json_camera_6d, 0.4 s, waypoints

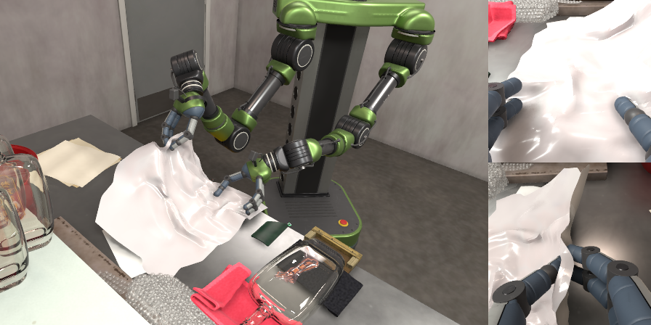R -196 -51 953, -41 90 -11, -84 -33 42, 0, tips 0 -7 146, 12 4 148, -12 2 146. L -30 103 984, -60 68 -42, -76 -33 56, 95, tips 0 56 146, 12 -56 147, -12 -57 147. Camera 1403, 7 -83 -55
{"right": {"position": [-0.196, -0.051, 0.953], "rotation": [-0.344, -0.265, -0.901, -0.843, -0.335, 0.421], "gripper": 0.000, "thumb": [0.000, -0.007, 0.146], "index": [0.012, 0.004, 0.148], "middle": [-0.012, 0.002, 0.146]}, "left": {"position": [-0.030, 0.103, 0.984], "rotation": [-0.244, -0.658, -0.713, -0.762, -0.325, 0.561], "gripper": 0.095, "thumb": [0.000, 0.056, 0.146], "index": [0.012, -0.056, 0.147], "middle": [-0.012, -0.057, 0.147]}}

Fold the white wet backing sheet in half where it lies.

{"right": {"position": [-0.158, -0.047, 0.926], "rotation": [-0.205, -0.291, -0.934, -0.822, -0.466, 0.326], "gripper": 0.000, "thumb": [0.000, 0.008, 0.139], "index": [0.012, -0.010, 0.141], "middle": [-0.012, -0.006, 0.142]}, "left": {"position": [-0.031, 0.105, 0.987], "rotation": [-0.253, -0.657, -0.711, -0.759, -0.321, 0.566], "gripper": 0.099, "thumb": [0.000, 0.060, 0.145], "index": [0.012, -0.056, 0.147], "middle": [-0.012, -0.056, 0.147]}}
